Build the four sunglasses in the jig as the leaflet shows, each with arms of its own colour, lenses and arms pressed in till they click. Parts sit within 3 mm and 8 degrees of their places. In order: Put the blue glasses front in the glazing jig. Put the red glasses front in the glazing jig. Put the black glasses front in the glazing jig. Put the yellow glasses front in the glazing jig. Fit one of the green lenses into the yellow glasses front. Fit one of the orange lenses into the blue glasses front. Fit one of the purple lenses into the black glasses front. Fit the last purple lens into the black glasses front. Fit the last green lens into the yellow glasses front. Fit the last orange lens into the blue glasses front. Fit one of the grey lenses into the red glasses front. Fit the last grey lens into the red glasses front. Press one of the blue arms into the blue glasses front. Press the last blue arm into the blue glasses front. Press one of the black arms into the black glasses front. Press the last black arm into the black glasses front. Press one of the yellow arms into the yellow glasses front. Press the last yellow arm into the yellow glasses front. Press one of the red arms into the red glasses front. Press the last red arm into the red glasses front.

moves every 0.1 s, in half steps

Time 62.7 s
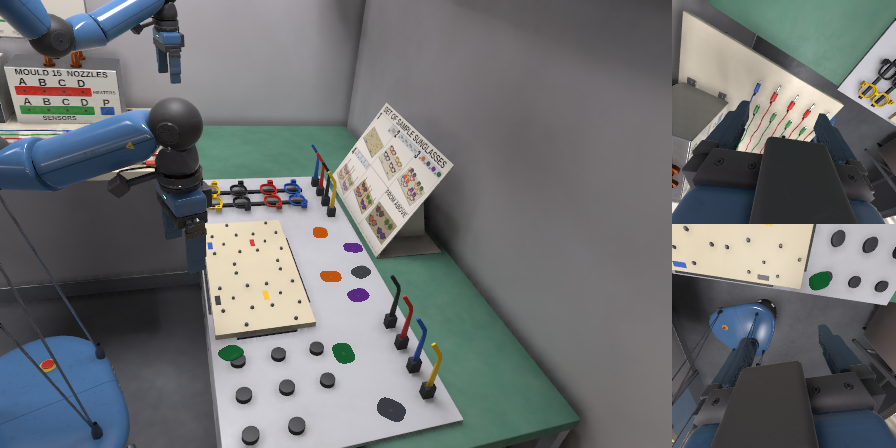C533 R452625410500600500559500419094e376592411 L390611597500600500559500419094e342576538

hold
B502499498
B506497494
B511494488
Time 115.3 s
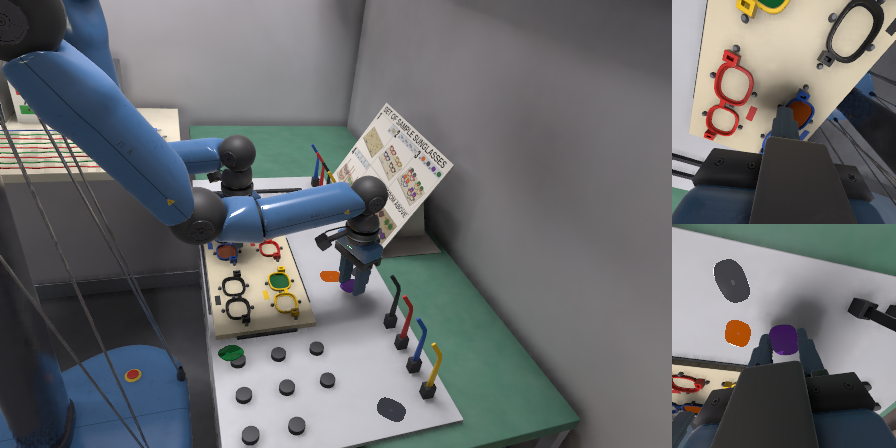C533 R529664443501600500565500424037e456608414 L466663470501600497420500440000e389622495

R406496467499446501500 L595494526495460494540
R401502464499442501500 L605498531493456493540
R400504462499442501500 L608500531495456491540
R398504464499440501500 L608500531495454491533
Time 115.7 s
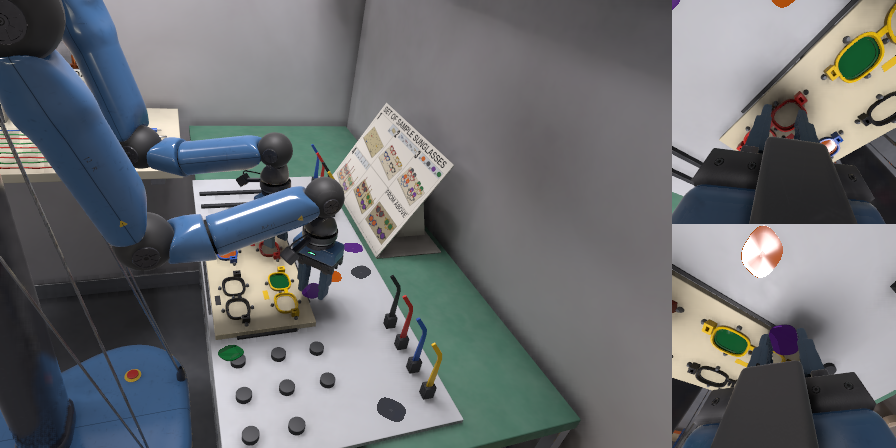C533 R507664435501600500591499458037e436618406 L489663477508600494444500417042e404619493

R398502464500440503500 L606498532496454490500
R397502462500440503500 L606498532496456487500
R398502464500442500500 L606498532496456487500
R404502467500446500500 L606498532498454489500
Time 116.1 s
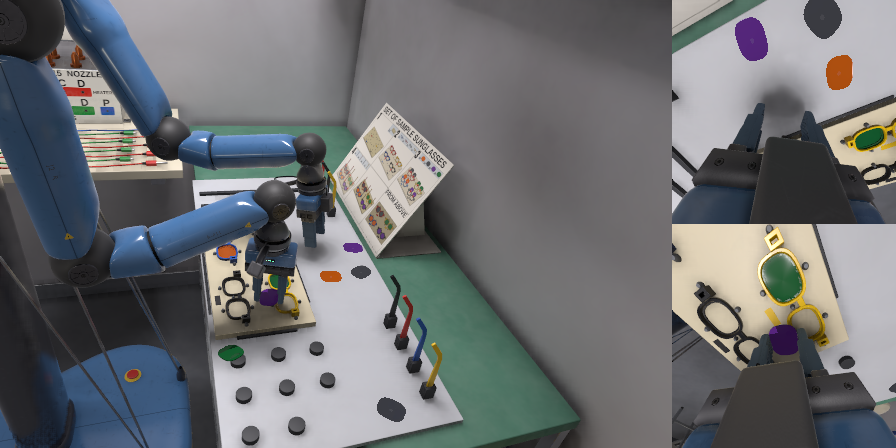C533 R485664427501600500600499502037e415623398 L512663484517598495476500403053e421612494

R415502470499450501500 L606498532499454490500
R437502476499462501500 L601500532499458490500
R459502486501476501500 L589500529500464489500
R480500494 L567498522500472492500
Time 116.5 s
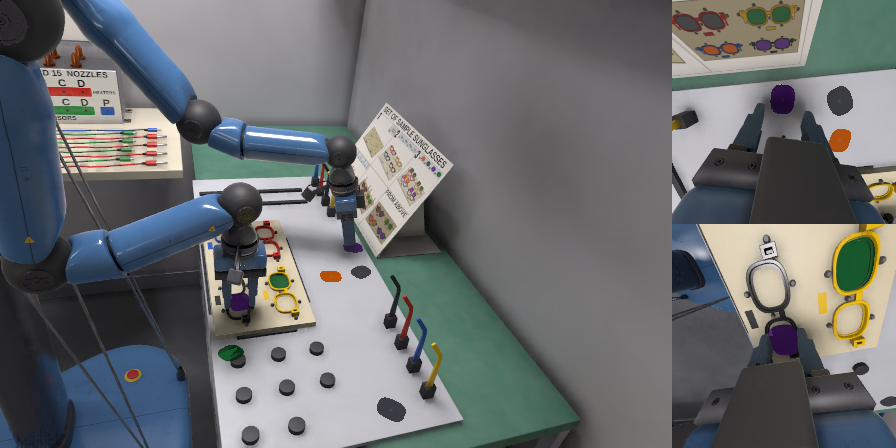C533 R473664423500600501596500527037e401622392 L533663491524597501505500400053e438600495

R494500497500498500500 L543498514500482494500
L521498505502492496500
hold
hold
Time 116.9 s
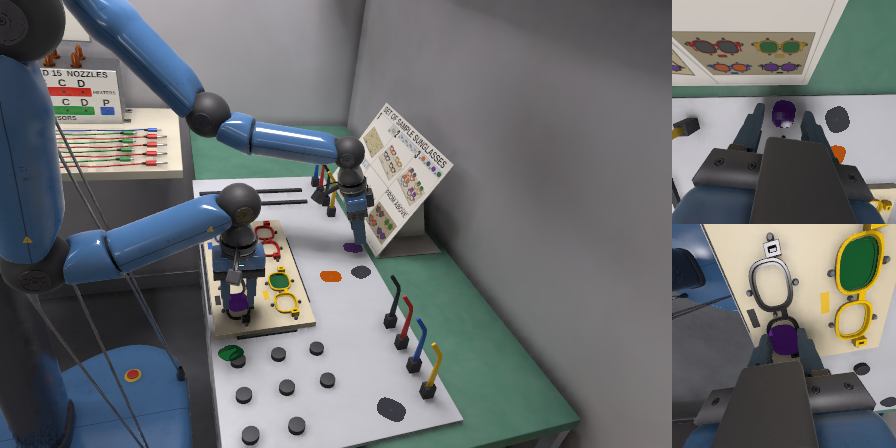C533 R473664423500600500596500527037e401622391 L537663492526597503511500401053e443595495

hold
hold
hold
L500520497500498500500
R500502500 L499540496
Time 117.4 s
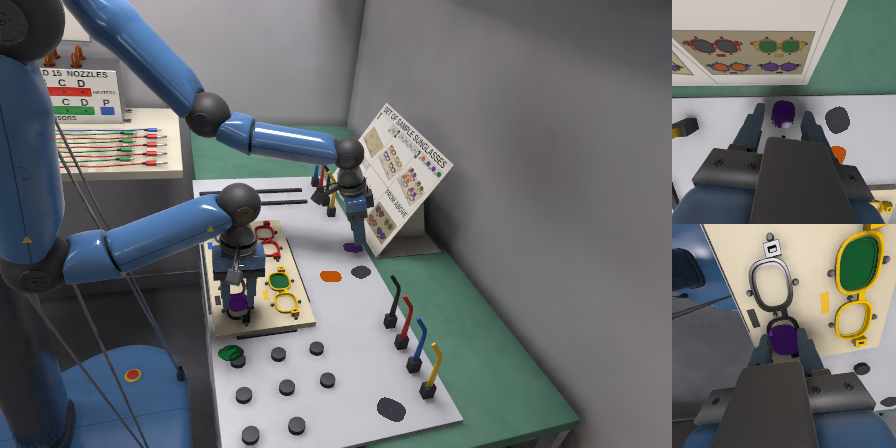C533 R473664423500600500596500527037e401622391 L537664492526597503512500401053e443595494

R500510500 L500542497
R500518500 L501532499
R500514500 L500516500
hold
